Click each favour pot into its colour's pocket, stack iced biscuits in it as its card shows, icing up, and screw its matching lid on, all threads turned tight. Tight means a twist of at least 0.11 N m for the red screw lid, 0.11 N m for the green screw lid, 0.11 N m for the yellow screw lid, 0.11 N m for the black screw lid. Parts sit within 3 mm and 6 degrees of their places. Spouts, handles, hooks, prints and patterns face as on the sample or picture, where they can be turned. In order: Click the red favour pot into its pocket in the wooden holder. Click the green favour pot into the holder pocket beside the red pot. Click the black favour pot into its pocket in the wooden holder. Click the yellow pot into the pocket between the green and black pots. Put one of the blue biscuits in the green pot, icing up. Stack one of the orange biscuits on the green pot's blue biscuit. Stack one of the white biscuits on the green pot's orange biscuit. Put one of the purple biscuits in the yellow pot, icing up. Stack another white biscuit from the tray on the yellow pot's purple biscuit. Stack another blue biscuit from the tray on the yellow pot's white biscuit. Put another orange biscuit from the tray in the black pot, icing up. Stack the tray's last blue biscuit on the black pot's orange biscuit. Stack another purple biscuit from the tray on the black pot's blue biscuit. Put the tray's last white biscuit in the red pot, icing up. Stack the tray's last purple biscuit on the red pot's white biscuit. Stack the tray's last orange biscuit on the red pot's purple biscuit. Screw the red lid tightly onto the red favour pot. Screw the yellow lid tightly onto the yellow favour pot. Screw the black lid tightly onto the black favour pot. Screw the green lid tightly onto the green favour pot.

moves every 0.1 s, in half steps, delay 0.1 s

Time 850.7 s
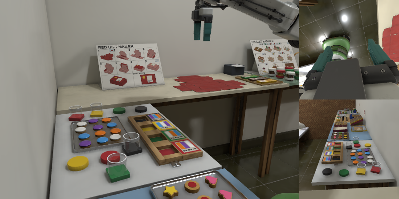C517 R557519519500600500479500598094e544475439

hold
B502499500
B507495500
B513490500
B519486500
B524482500
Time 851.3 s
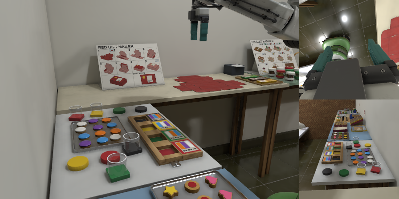C517 R552519521500600500479500598094e541475440

B529478500
B533475500
B536474500
B537473500
B538472500
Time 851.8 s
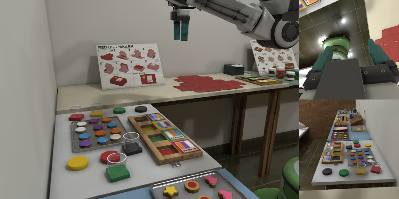C517 R532519530500600500479500598094e522475449

B537472500
B535474500
B531477500
B527480500
B523483500
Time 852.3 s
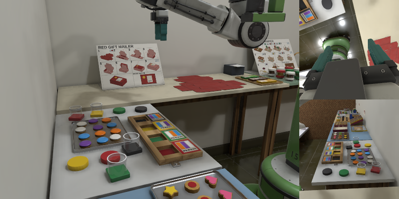C517 R510519540500600500479500598094e499475459

B517487500
B510492500
hold
hold
hold
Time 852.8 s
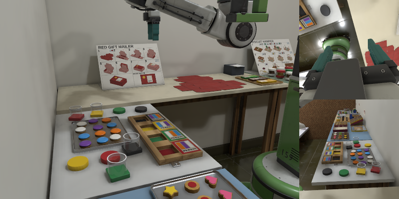C517 R503519543500600500479500598094e491475463

hold
R490512493500498500465
R477526483500496500500
R460544471500492500500
R448558462500490500500
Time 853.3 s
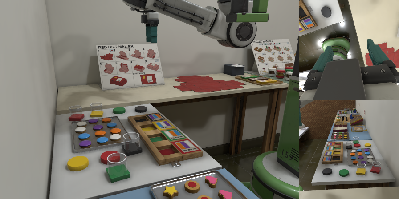C517 R500523541500600500477500597086e490477461

R439568456500488500500
R437570455500488500500e499540450
R437570455500488500500e502536453
R436568453500488500500
R433566453500488503500
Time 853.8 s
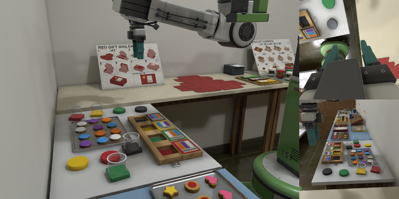C517 R484541529501600500466500594059e489487448

R432564451500488503500
R429560451500488500500
R427558448500488500500e507532470
R427554448500488500500e508528471
R426550446500488500500e507526477
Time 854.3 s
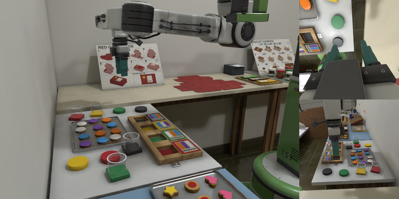C517 R465558516500600500456500590059e491498438

R423548446498488501500
R422544444500488503500
R422542444501488502500
R420540443500488500500e500526497
R422536444498488501500e496518508
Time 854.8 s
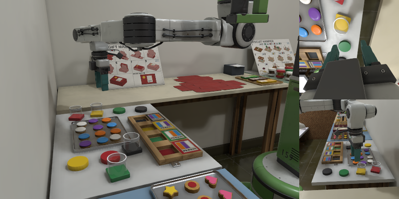C517 R444571501501600500446500584059e492507434

R420534445500488503500e496520511
R422532444501490502500e494520515
R428528449500490500500
R444520463498492501500
R463512475500494503500
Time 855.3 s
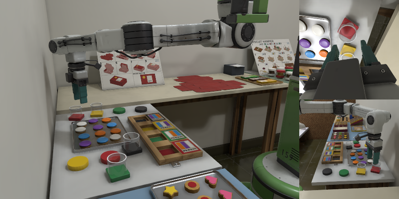C517 R424579486501600500438501578059e490512438

R481504489
R495500496
hold
hold
hold
hold
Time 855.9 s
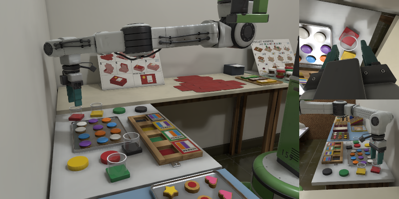C517 R420581484500600500437500577059e490514440

hold
R500498503
hold
R500498500
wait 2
R502516499
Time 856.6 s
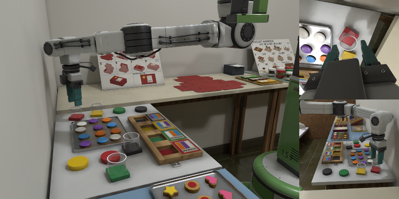C517 R420580484500600500437500577059e490514440

R502532499
R502546499500498500500
R502550499
R502544499
R500530500e499510506
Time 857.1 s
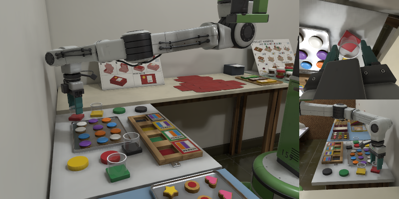C517 R420591483500600500436500577059e490519440

R498514501
hold
hold
R502500499500500500489
hold
hold
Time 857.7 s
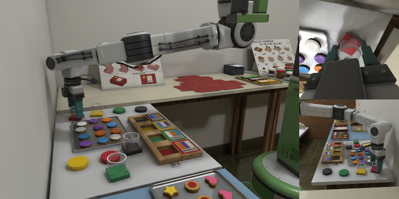C517 R420594483500600500436500577059e490520441

hold
hold
hold
hold
Re500510503
hold
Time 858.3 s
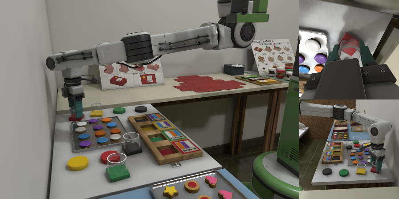C517 R420594483500600500436500577051e490520441

Re501520502
R500490500
R502474499
R513462490500498500500
R533464474499496498500
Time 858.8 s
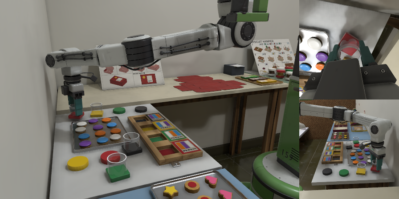C517 R421590483500600500436500577051e490522440

R553470454500494500500
R569480442500492500500
R580486433500490500500
R583488434500490497500e562494407
R583488431500490497500
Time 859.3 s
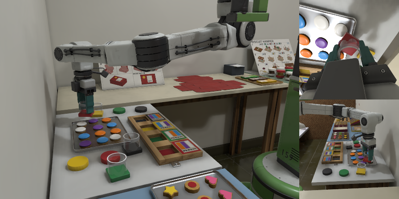C517 R437584469499600500431499572051e500520420

R583488431499490498500
R583486431500490500500
R583486431502490499500e581492428
R582486432502490499500
R582488432500490497500e586502441
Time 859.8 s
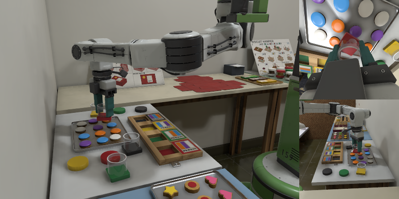C517 R459580451499600500424499565051e520519399

R583488431500490497500e591512448
R583486431499490498500e595508452
R582486432500490500500e599512459
R582488432500490500500
R582488432500488500500
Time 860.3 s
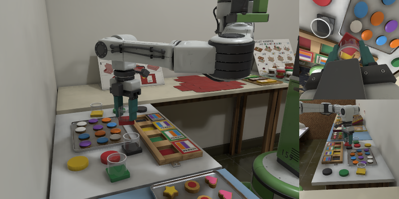C517 R481577433499600500419499558051e545521385

R582486432499488498500e609508477
R580488433500490497500
R578488435500492497500
R570496441499492498500
R557506453500492500500
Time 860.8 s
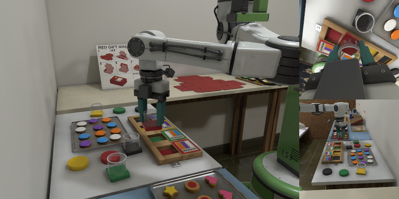C517 R503574415500600500413500550051e574522380

R542526465500494500500
R529548475500494500500
R519556485499494498500e526526508
R508546494499494498500e511520504
R502528499500496500500e502512503
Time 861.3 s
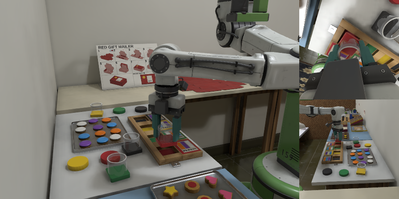C517 R512584408500600500411500545051e590527382

R500512500
hold
R500500500
hold
R501500502
R505498504
R505500504
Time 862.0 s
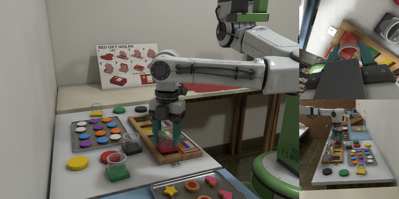C517 R512587408500600500410500544051e590529382

R504504502
R500510500
R500510500
R500510500
R500510500
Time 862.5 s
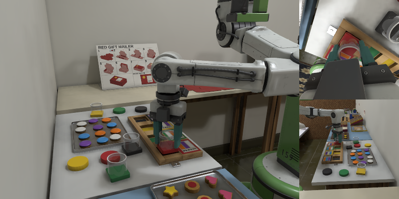C517 R513589408500600500410500544051e591530382

R500510500
R500510500
R500512500
R501512502
R500510500
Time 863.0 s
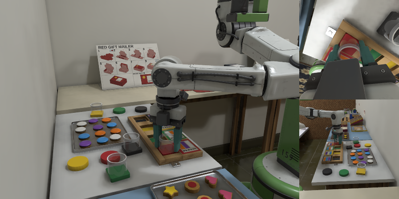C517 R512592408500600500410500544051e591532383

R500516500
R501520502
R501522502
R501524502
R501530502
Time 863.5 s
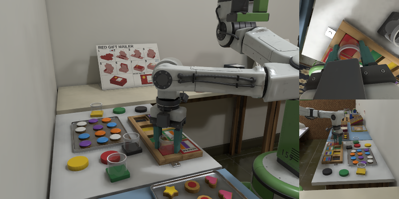C517 R513593408500600500410500544051e591533383

R500534500
R500500500
hold
hold
hold
hold
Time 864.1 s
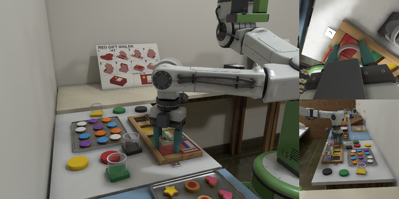C517 R513593408500600500410500544051e591533383

hold
R500498500
R500496500
hold
hold
R500500500
hold
hold
hold
R500500500500500500508
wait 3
R498492501
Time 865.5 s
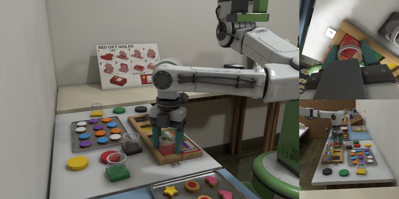C517 R513593408500600500410500544059e592533383

R501474502
R500458500
R499450498
R494450495
R485458491500498500500
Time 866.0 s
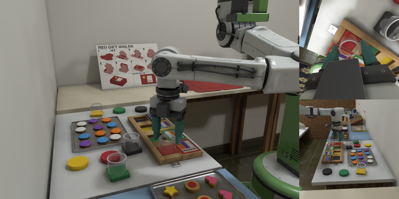C517 R512584408500600500410500544059e591529382

R475468484500496500500
R469480476500496500500
R458488469500496500500e465484494
R447498460500494500500e454488495
R435504452500492500500e445494497
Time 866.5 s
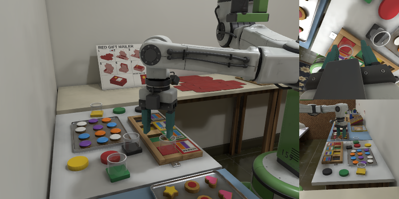C517 R504577402500600500409500540059e585525380

R426506446500492500500e439496499
R420506443498492501500e433494501
R422508444498494501500e432494504
R431508450498494501500
R451506462498494501500
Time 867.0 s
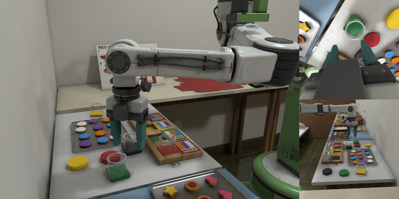C517 R484579387500600501406500534059e568523380

R470504478
R487500490
hold
hold
hold
R500516503
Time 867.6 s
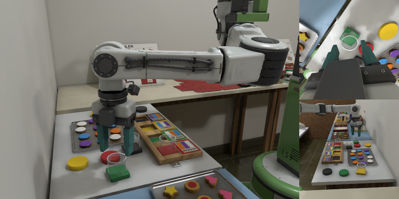C517 R478580383500600500405500532059e561523381

R500536503
R500550503
R501554502e501524504
R500544500
R500530500
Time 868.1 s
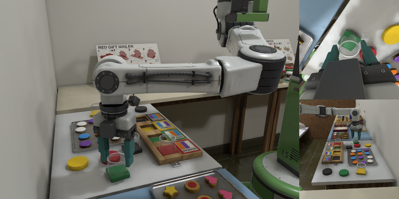C517 R478589383500600500405500532059e561528382

hold
R500504500
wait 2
R501500502500500500490
hold
R500498500
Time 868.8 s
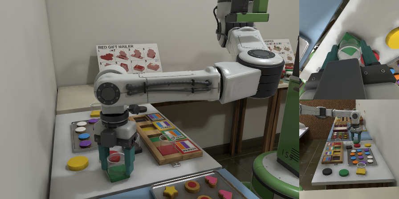C517 R478594383500600500405500532059e561530383

hold
hold
hold
R500496500
R500482500
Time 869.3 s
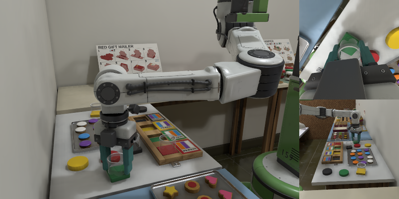C517 R478593383500600500405500532051e561530383

R501464502500500500497
R502450503
R505446509
R512450519500502500500e510470493
R520460533
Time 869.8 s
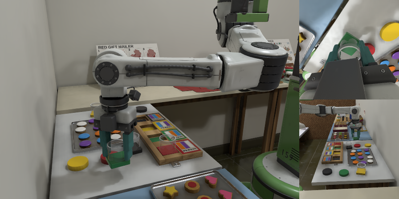C517 R479583385500600500405500532051e561526382

R528472546500504500500
R534482560502504499500
R545488574502504499500
R552492587500506500500
R555492591500506500500e526502498
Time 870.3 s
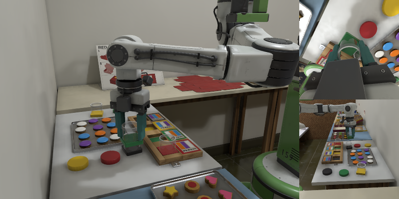C517 R488577400500600500407500536051e567523380

R555492591502506499500e519500498
R550494585502506499500e508504501
R543498575e506508501
R535506559500504500500
R527518545
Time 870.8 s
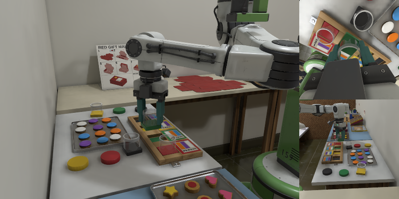C517 R501576422500600500408500540051e572525380

R520532533502502499500
R513544523502504499500
R507544512
R504536505
R501520502
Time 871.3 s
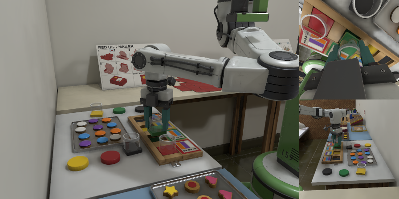C517 R505585429500600500410500543051e572531382

hold
R500500500
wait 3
R500502500
R500506500
R500508500500502500500
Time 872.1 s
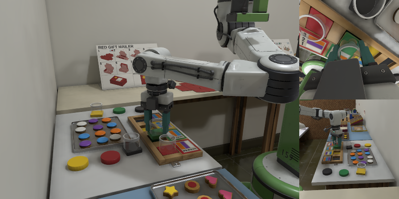C517 R505587429500600500410500543051e573533382

R500508500
R500510500
R500510500
R500510500
R500512500
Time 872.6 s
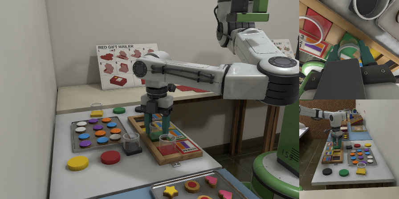C517 R505590429500600500410500544051e573534382

R500512500
R500510500
R500512500
R500518500e500502500
R500522500
